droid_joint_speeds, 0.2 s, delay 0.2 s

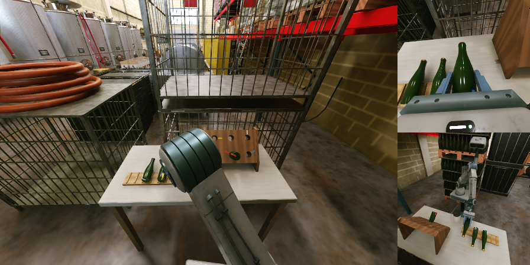R joints -57 34 -19 113 61 -19 -29, 578 340 936, 77 13 -62, 15 -99 -3, 50. Torso joints 491. Base. Camera 12 159 1522, 83 8 -55, 10 -100 0

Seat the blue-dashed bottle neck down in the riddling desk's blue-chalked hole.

[0.34, -0.42, -0.12, 0.20, -0.24, 0.49, -0.16, 0.68, 0.000, 0.000, 0.000, 0.00]
